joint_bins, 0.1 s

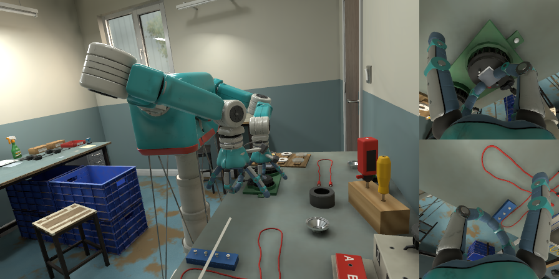R joints 76 98 -95 131 -93 65 -27, 310 -405 151, -1 -1 -100, -27 -96 1, 0, tips 0 -6 111, 86 0 116, 0 5 110, -86 0 116. L joints 71 3 -79 79 -110 89 -4, 340 -64 49, -4 8 -100, -7 -99 -8, 23, tips 0 19 111, 87 0 116, 0 -18 111, -87 0 116. Torso joints 513. Base. Camera 462 -1033 453, -31 93 -23, 95 28 -13

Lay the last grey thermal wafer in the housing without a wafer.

128 128 128 128 128 128 128 1 128 128 128 128 128 128 128 128 128 128 128 128 128 127 128 126 128 128 127 16 128 128 128 128 128 128 128 128 128 128 128 128 128 128 128 128
